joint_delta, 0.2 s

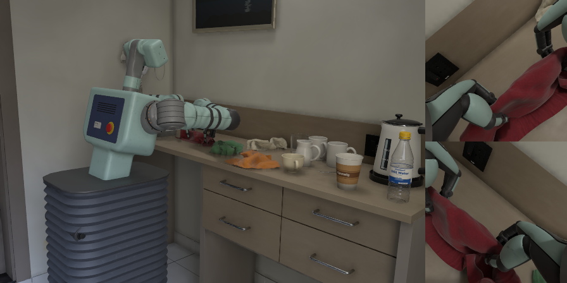R joints 93 26 -65 85 80 -96 111, 588 72 860, -9 18 -98, 100 -1 -9, 3, tips 13 27 105, 18 43 104, 5 42 107. L joints 78 69 -59 104 90 -79 82, 591 207 861, -13 -15 -98, -99 0 13, 1, tips 12 -26 105, 21 -38 104, 3 -41 106. Torso joints 147. Base. Camera -797 -1386 1259, 68 70 -20, 72 -70 2

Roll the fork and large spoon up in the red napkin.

R494492497468417550465497t502515495i499496498m500491495 L486477513468421549479499t502482494i495509496m501506497 B500500500
